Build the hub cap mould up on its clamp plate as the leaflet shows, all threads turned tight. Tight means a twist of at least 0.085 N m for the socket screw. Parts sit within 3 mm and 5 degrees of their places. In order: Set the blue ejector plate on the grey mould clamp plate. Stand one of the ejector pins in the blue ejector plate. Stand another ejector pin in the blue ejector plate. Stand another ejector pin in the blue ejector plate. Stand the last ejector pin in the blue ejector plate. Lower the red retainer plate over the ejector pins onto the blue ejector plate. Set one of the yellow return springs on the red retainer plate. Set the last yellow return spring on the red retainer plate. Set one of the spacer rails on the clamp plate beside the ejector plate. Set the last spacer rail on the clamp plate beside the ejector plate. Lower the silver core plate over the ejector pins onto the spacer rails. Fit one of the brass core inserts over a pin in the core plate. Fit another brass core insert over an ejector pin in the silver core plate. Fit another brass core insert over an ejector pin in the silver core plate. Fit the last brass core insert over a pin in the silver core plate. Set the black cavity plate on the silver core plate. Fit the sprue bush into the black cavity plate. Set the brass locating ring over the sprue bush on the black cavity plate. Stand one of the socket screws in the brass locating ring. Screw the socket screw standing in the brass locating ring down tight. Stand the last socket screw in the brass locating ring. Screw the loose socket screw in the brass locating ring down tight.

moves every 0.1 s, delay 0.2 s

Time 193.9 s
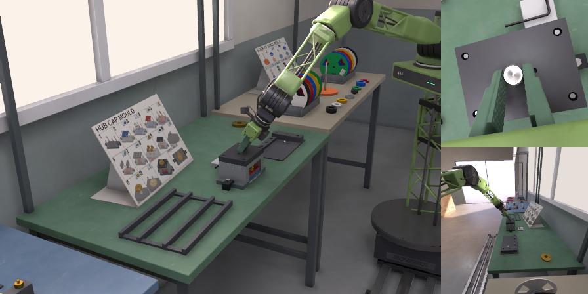C521 R510667671453584527549500587023e613548715

hold
R500493501
R500480504500499499500
R501474516500498497540
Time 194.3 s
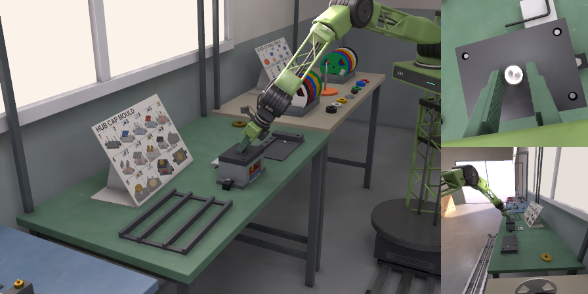C521 R510667671453584527549500587031e613548715

R502478535501496493540
R502487549502495490540
R502492555502495490540
R503496555502495490534
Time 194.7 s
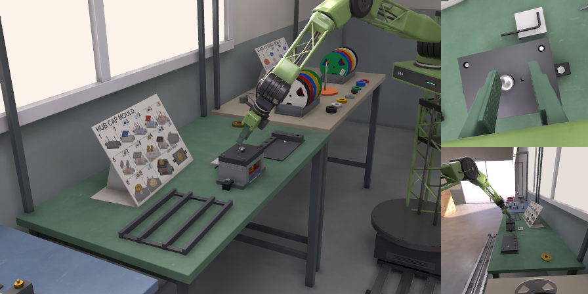C521 R511659679456586526546497589043e613537721

R503498555502495490500
R503499555501496490500
R503501555500496490500
R502502555499496491500
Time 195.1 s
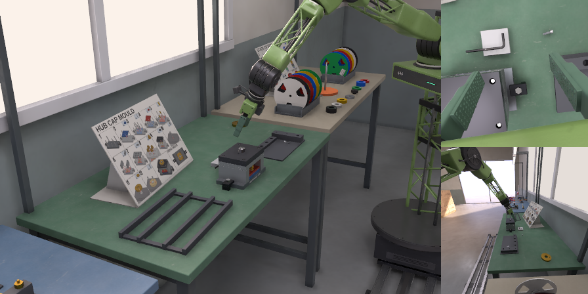C521 R512656702467591525538488592090e608526735

R502503555499496491500
R502503554499496492500
R502503554498497493500
R503505554498497493500
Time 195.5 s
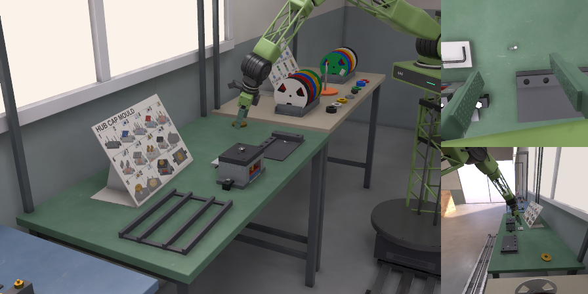C521 R513657726479595523530484594090e603519751

R502506554498497493500
R501506553497497494500
R502507554497497495500
R502508554497497495500
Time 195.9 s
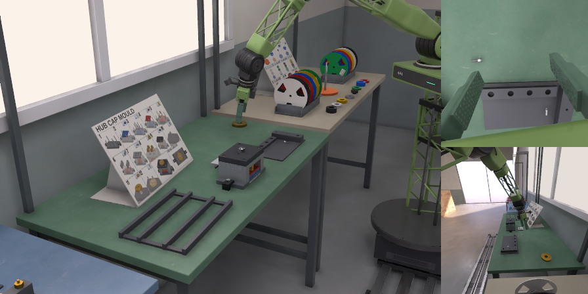C521 R514659750487597519523485596090e598515767

R501509553496497495500
R501510553496497496500
R501511553496497497500
R501513552496497498500
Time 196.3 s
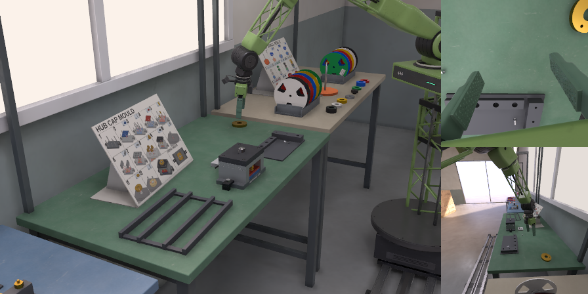C521 R515663773494599513517488598090e593514784

R501516552496497498500
R501519550496498498500
R500523548496498498500
R500527540496497498500
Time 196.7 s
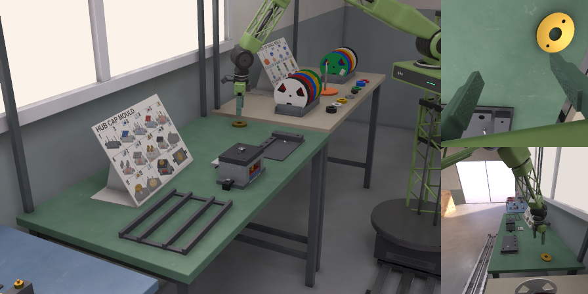C521 R515668796497600506512494599090e589515801

R500530528497496499500
R501523515498497499500
R501511506
hold
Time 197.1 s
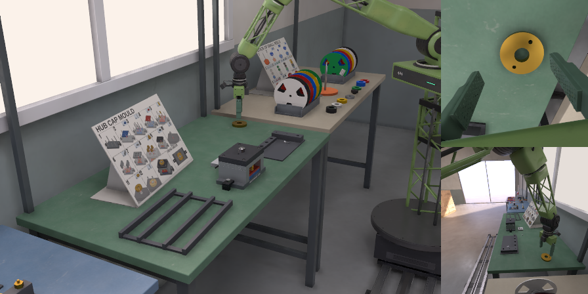C521 R515680813499600500508500600090e584523815

hold
hold
hold
hold
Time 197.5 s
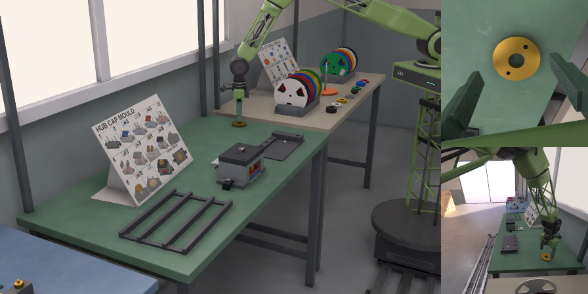C521 R515683815500600500507500600090e583525817

hold
R500500499
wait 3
R501511502
R501522503500501500500
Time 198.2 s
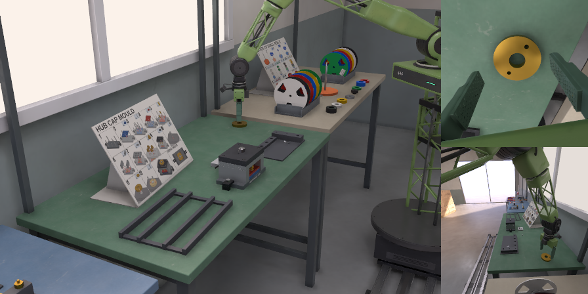C521 R516682814500600500507500600090e583525816

R500524503
R500517501
R500508500
hold
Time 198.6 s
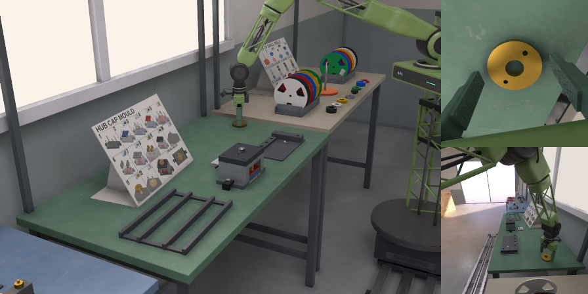C521 R516690815500600500508500600090e581531817

hold
R500500500500500500469
hold
hold
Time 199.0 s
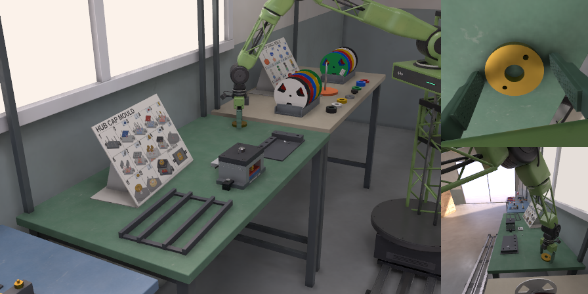C521 R516692815500600500508500600090e580532817

hold
hold
hold
hold
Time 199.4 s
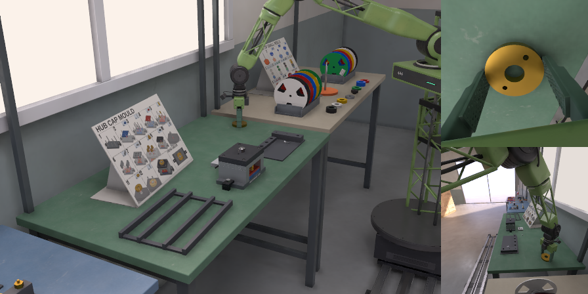C521 R516692815500600500508500600072e580533817

hold
R500484493500504500500
R500469484500507500500
R500463469500510501500
R499468457500512500500
R499475449500512499500
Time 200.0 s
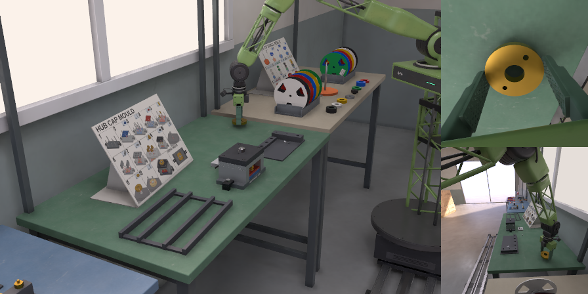C521 R516686812500600500513500599071e582528815

R499478447500512500500
R499483446500513500500
R498484445500513500500
R498486445500513500500
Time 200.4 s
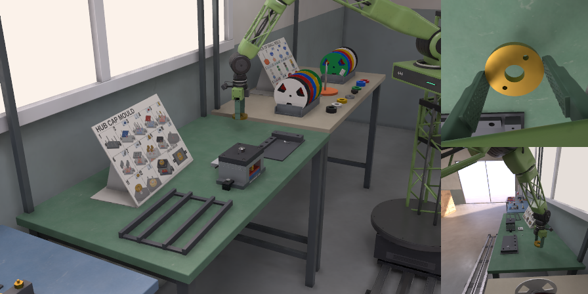C521 R515674792500600500531500595071e587520801

R498487445500513500500
R499488444500513500500
R499489444500512501500
R499489444499512501500
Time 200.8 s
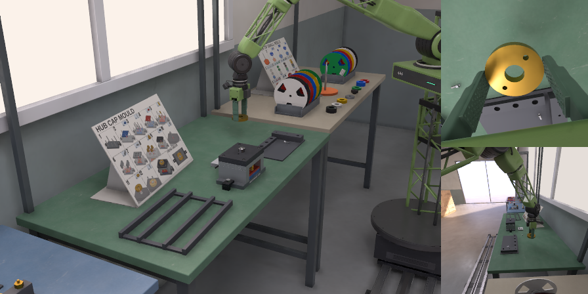C521 R515668768501600500549499587071e590520785

R498490444499513500500
R499491444500513500500
R499492444500513500500
R499493444500512500500
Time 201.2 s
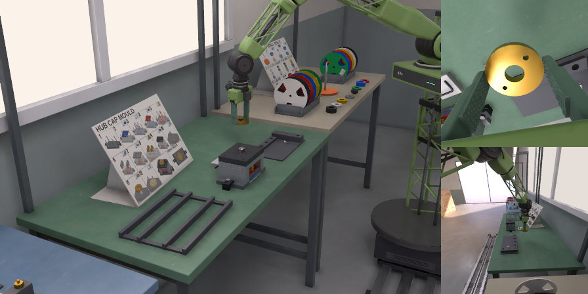C521 R514664743500600500565500576071e593521770

R498493444499512500500
R498493443499513500500
R499494444500513500500
R499495444500513500500
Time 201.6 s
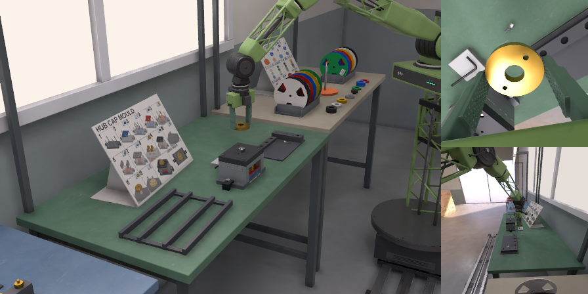C521 R513661719500600500578500562071e596527756

R499495443500513501500
R499496444500512501500
R499498444499512500500
R499501449499511500500
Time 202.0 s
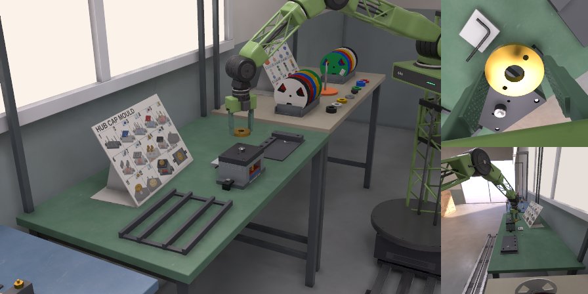C521 R513659694500600500589499545071e599536742

R499503458500510500500
R499502475500506500500
hold
hold
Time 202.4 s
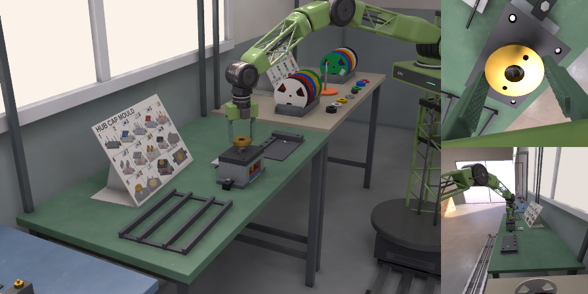C521 R513659672501600500596499530071e601550730

hold
hold
hold
R500500500
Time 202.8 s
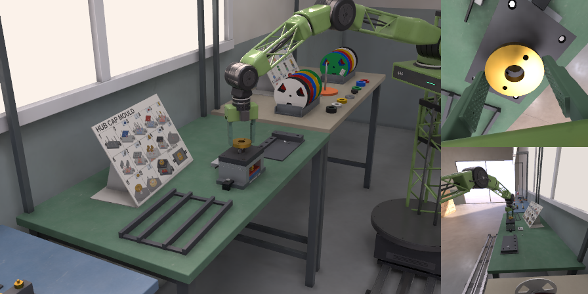C521 R512660670501600500596500528071e601552729

R500502499
R500504499
R501505500500500501500
R501505500
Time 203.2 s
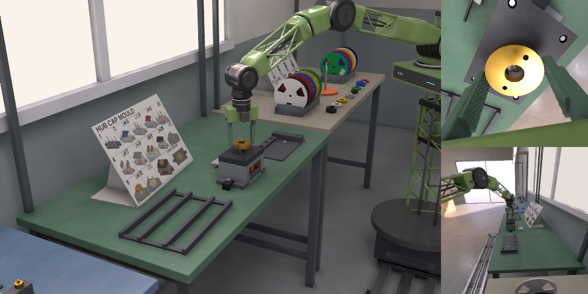C521 R512661670501600500596500528071e601552729

R500504500
R500504500
R500505500
R500504500
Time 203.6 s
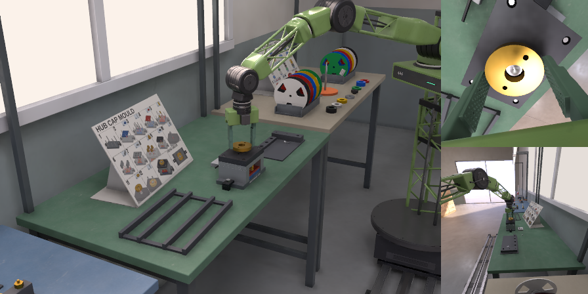C521 R512663670500600500596500528071e601553729

R500504500
R500504500
R500502500
hold
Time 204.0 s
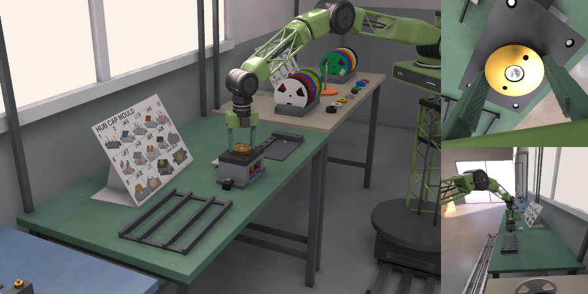C521 R512666670500600500596500528071e600555728

R500499500
hold
R500500500500500500512
hold
hold
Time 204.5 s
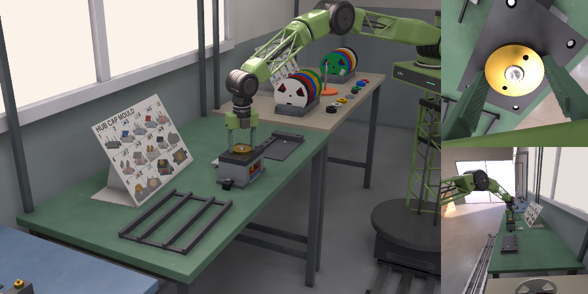C521 R512666670500600500596500528071e600556728

hold
hold
R501491502500499499500
R503478505500497498460
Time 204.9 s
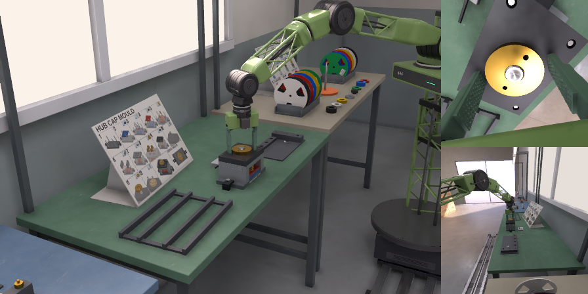C521 R512666670500600500596500528084e600556728

R511475517500493495460
R520484533500489490460
R524493542499486488460
R526498545499486487469
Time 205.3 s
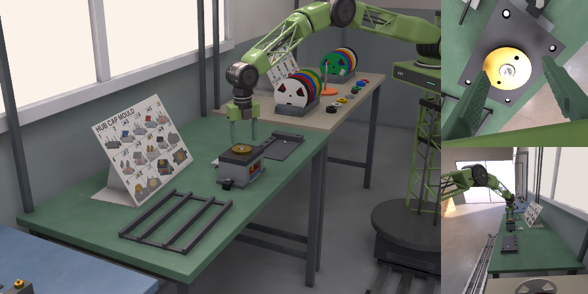C521 R516659675505600500593495535063e601549731

R528500544498486486500
R527503544497486485500
R526504544495487485500
R527506544494487486500
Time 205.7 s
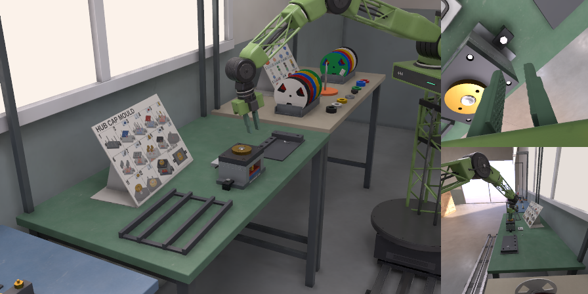C521 R527658694524597500582480554026e599538741

R527507544493488486500
R527507543492489486500
R526508542490489486500
R526510541489490486500
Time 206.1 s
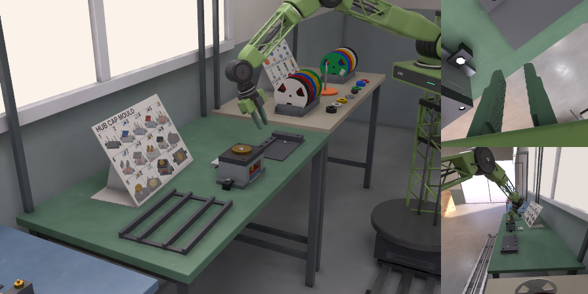C521 R539660712543590497565471570026e595533752

R525512541488491486500
R524513540487492487500
R523515539486493488500
R523516537486494489500
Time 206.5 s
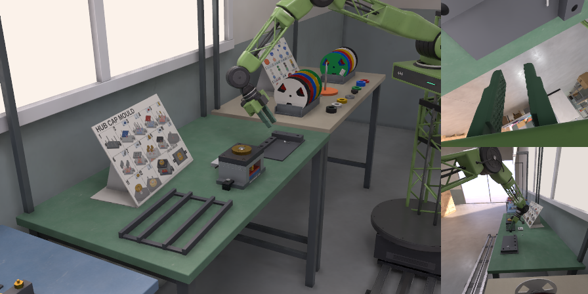C521 R549664730561579490548473583026e590534763

R521520534485495489500
R520524531484495490500
R515528524485496492500
R510529515486497494500
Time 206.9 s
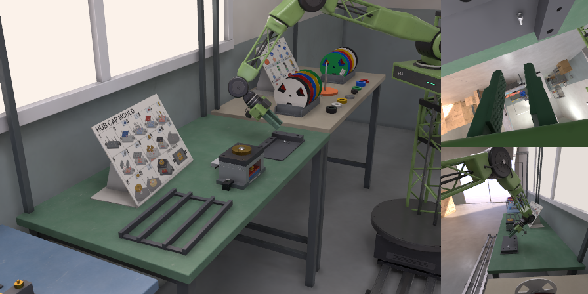C521 R559672745573565480537486592026e583540776

R505521507490498496500
hold
hold
R500500500
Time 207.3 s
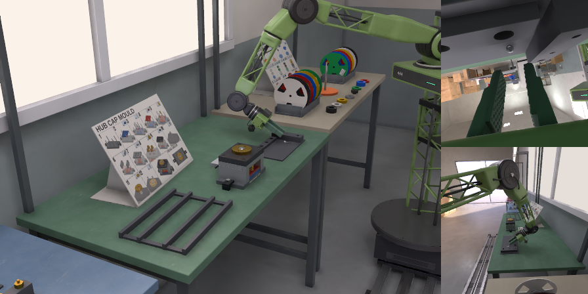C521 R563682751579555472533500594026e577552783

hold
hold
R503506499500498500497
R506513497500497500491
